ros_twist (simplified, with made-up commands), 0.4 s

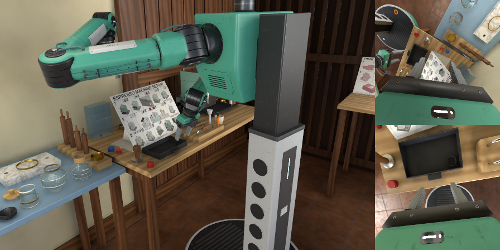R 312 100 102, 36 7 -93, 17 -99 -1, 65. L 454 362 404, 1 0 -100, 86 51 1, 61. Base. Camera -677 891 628, 72 -60 -35, -65 -76 -2

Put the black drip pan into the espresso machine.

right_twist: {linear: {x: 0.008, y: 0.022, z: -0.051}, angular: {x: -0.01, y: -0.02, z: 0.01}}
right_gripper: {position: 0.065}
left_twist: {linear: {x: 0.000, y: -0.001, z: 0.000}, angular: {x: 0.00, y: 0.00, z: 0.00}}
left_gripper: {position: 0.061}
cmd_vel: {linear: {x: 0.000, y: 0.000}, angular: {z: 0.000}}
